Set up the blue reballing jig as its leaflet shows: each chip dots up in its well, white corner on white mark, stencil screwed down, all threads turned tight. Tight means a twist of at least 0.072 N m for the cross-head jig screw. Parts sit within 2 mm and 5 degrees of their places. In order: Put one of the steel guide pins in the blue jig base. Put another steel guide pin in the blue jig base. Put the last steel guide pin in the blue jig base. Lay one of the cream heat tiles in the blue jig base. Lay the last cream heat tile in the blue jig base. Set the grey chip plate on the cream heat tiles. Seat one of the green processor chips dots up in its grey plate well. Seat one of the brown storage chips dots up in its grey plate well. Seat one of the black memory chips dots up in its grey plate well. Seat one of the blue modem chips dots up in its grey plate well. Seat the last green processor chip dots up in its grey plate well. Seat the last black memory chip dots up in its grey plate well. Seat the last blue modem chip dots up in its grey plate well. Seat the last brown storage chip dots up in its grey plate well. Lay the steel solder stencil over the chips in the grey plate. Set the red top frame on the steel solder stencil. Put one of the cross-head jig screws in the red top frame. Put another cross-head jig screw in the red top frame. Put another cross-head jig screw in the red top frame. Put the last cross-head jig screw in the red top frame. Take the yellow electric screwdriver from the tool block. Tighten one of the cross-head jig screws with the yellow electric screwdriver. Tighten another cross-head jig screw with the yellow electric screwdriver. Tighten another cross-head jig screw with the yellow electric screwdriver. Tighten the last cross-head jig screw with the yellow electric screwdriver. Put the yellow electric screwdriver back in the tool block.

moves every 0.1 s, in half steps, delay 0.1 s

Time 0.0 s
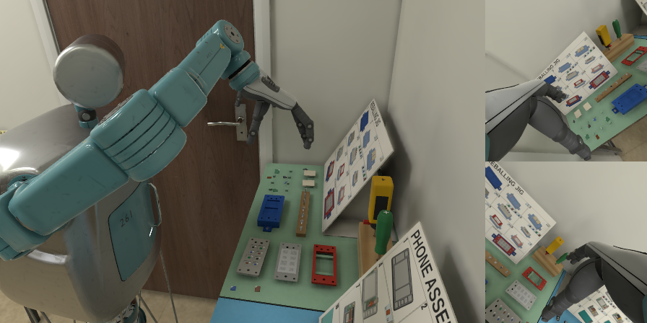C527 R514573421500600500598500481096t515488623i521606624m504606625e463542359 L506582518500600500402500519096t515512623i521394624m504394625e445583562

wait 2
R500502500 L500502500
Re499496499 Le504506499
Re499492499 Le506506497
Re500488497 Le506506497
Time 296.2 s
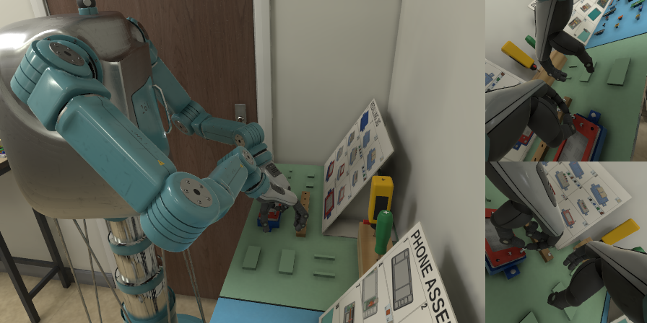C527 R517639435501600500599499512064t516507624i521586625m505586626e471575363 L515643459501600500427501569000t517464606i519446608m507456563e450596531

L501502499
L501508499
L500512500
L499512501
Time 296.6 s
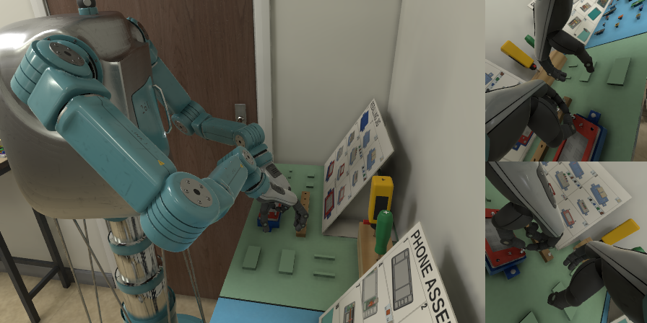C527 R517639435501600500599499512064t516507624i521586625m505586626e471575363 L515644459501600500427501569000t517464606i519446608m507456563e450596530

hold
L500502500
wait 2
L500496500
L500490500
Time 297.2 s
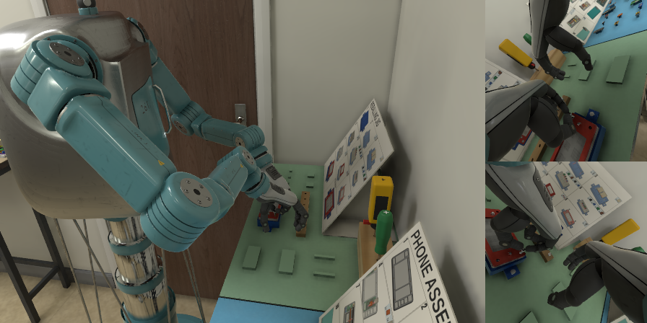C527 R517639435501600500599499512064t516507624i521586625m505586626e471575363 L515645459501600500427501569000t517464606i519446608m507456563e450596530

L500488500
L500492500
L500496500
hold
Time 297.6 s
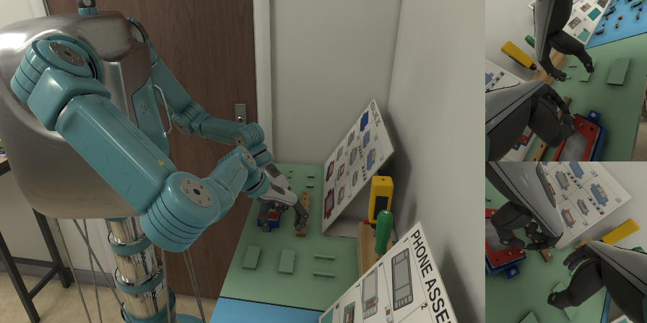C527 R517639435501600500599499512064t516507624i521586625m505586626e471575363 L515643459501600500427501569000t517464606i519446608m507456563e450596531

hold
L500498500
hold
L500502500
L500508500
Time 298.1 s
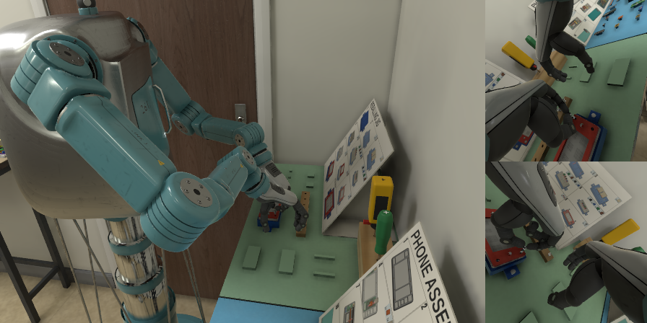C527 R517639435501600500599499512064t516507624i521586625m505586626e471575363 L515643459501600500427501569000t517464606i519446608m507456563e450596531

L500512500
L500510500
L500506500
hold
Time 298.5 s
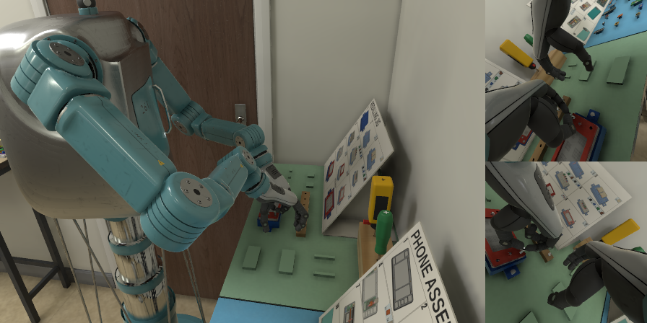C527 R517639435501600500599499512064t516507624i521586625m505586626e471575363 L515645459501600500427501569000t517464606i519446608m507456563e450596530

hold
hold
L500496500
L500492500
L500490500
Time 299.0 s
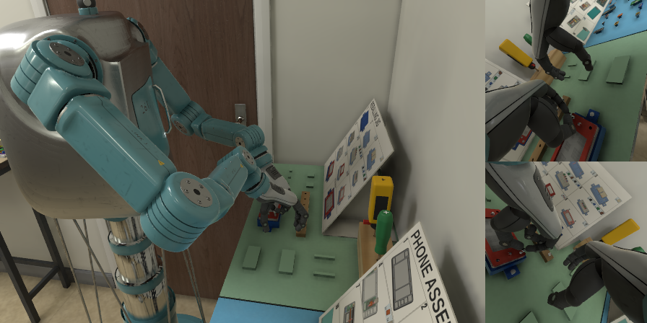C527 R517639435501600500599499512064t516507624i521586625m505586626e471575363 L515645459501600500427501569000t517464606i519446608m507456563e450596530

L500490500
hold
hold
hold
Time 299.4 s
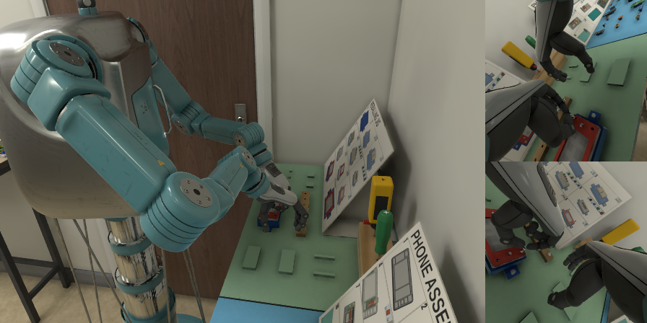C527 R517639435501600500599499512064t516507624i521586625m505586626e471575363 L515643459501600500427501569000t517464606i519446608m507456563e450596531

L500498500
L500498497
L500502497
L499508499
L500512500
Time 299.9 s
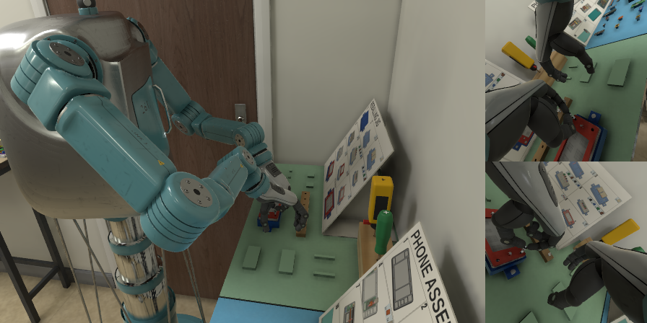C527 R517639435501600500599499512064t516507624i521586625m505586626e471575363 L515643459501600500427501569000t517464606i519446608m507456563e450596530

L500512500
hold
Lt501495498i501506496m500499500
L499504501
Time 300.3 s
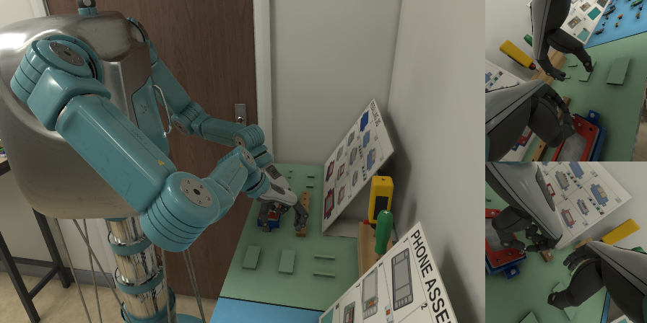C527 R517638435501600500599499512064t516507624i521586625m505586626e471575363 L515644459501600499427501569000t517464606i519446608m507456563e450596530

hold
hold
L500498500
L500494500
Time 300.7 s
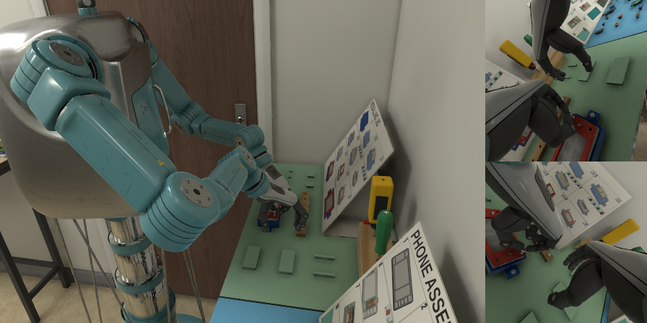C527 R517639435501600500599499512064t516507624i521586625m505586626e471575363 L515644459501600499427501569000t517464606i519446608m507455563e450596530

L500490500
L501492501
L501494501
L500498500
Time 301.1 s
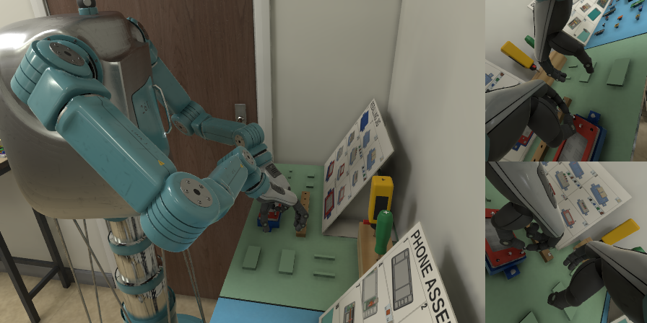C527 R517639435501600500599499512064t516507624i521586625m505586626e471575363 L515643459501600500427501569000t517464607i519446607m507455563e450596530

hold
hold
L499498501
L499496504
hold
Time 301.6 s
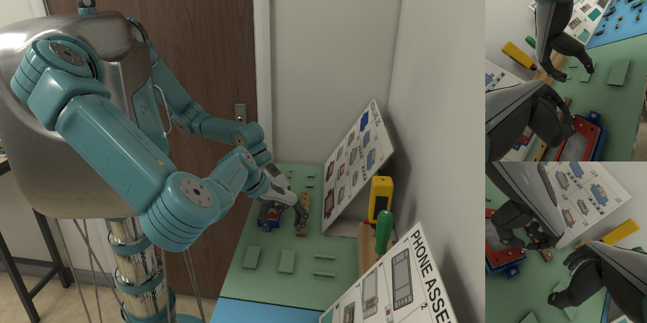C527 R517639435501600500599499512064t516507624i521586625m505586626e471575363 L515643459501600500427501569000t517464607i519446607m507455563e450596530

hold
L500506500
L500510500
L500512500
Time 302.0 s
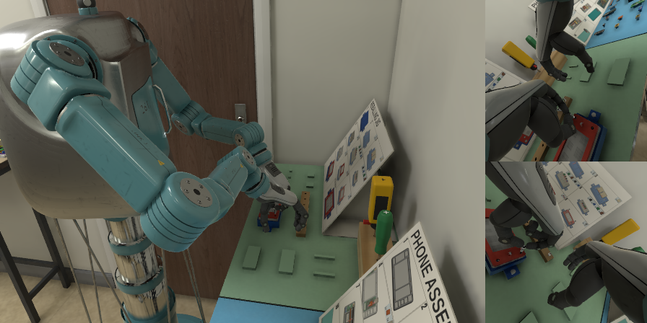C527 R517639435501600500599499512064t516507624i521586625m505586626e471575363 L515643459501600500427501569000t517464607i519446607m507455563e450596531

L500512500
Lt501493497i501505498
hold
hold
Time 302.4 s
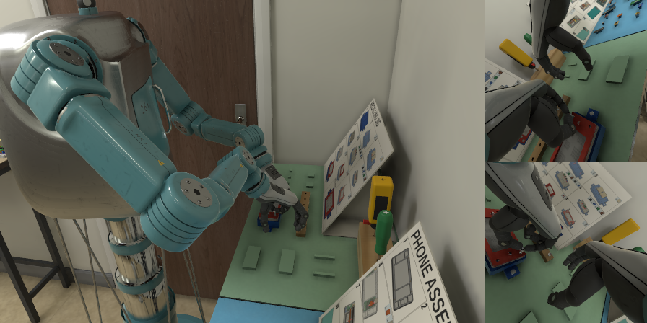C527 R517639435501600500599499512064t516507624i521586625m505586626e471575363 L515645459501600500427501569000t518464607i519446608m507455563e450596531

L500496500
L500492500
L500490500
L500490500
